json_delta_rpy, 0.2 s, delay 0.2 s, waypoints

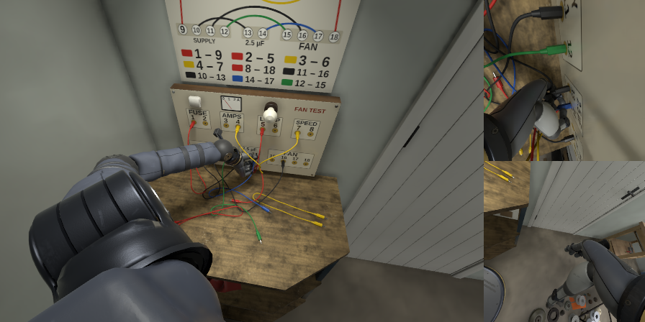R 358 -195 160, -13 -5 -99, 99 10 -14, 96, tips 15 -12 123, 21 106 124, 4 106 125, -13 107 122, -28 104 102. L 550 489 96, 93 -22 -30, 24 -26 94, 0, tips 15 -36 105, 18 -58 108, 7 -45 63, -10 -43 56, -22 -42 51. Base. Head 49 46. Camera 98 57 729, 46 53 -71, 76 -65 0

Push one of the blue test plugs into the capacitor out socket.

{"right": {"position": {"x": 2.2, "y": 2.4, "z": -0.7}, "rotation": {"roll": -0.6, "pitch": -0.4, "yaw": 0.6}, "thumb": {"thumb_x": -0.1, "thumb_y": 0.1, "thumb_z": 0.0}, "ring": {"ring_x": 0.0, "ring_y": -0.1, "ring_z": 0.0}}, "left": {"position": {"x": -5.9, "y": -2.8, "z": 0.9}, "rotation": {"roll": 0.3, "pitch": -0.4, "yaw": -0.1}, "thumb": {"thumb_x": 3.6, "thumb_y": -5.1, "thumb_z": -2.9}, "index": {"index_x": 1.0, "index_y": 5.5, "index_z": -4.4}, "middle": {"middle_x": -0.5, "middle_y": 1.0, "middle_z": 5.6}, "ring": {"ring_x": 0.0, "ring_y": 2.0, "ring_z": 4.5}, "little": {"little_x": 0.5, "little_y": 1.1, "little_z": 4.6}}, "head": {"pan": -0.1, "tilt": 0.0}}
